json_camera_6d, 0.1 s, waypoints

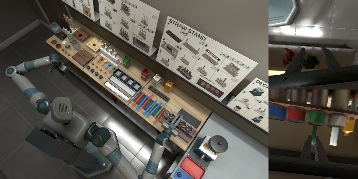R 356 208 1357, 63 -57 53, -77 -57 30, 11. L -652 -130 1657, 2 45 89, -88 -41 22, 55. Base. Camera 1488, -2 -46 -89
{"right": {"position": [0.356, 0.208, 1.357], "rotation": [-0.127, 0.594, 0.795, -0.766, -0.568, 0.302], "gripper": 0.011}, "left": {"position": [-0.652, -0.130, 1.657], "rotation": [-0.467, 0.791, -0.396, -0.884, -0.410, 0.224], "gripper": 0.055}, "base": [0.000, 0.000, 0.000]}

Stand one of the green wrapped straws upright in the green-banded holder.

{"right": {"position": [0.356, 0.210, 1.362], "rotation": [-0.130, 0.596, 0.793, -0.766, -0.568, 0.301], "gripper": 0.000}, "left": {"position": [-0.652, -0.130, 1.657], "rotation": [-0.468, 0.792, -0.393, -0.884, -0.409, 0.226], "gripper": 0.055}, "base": [0.000, 0.001, 0.001]}
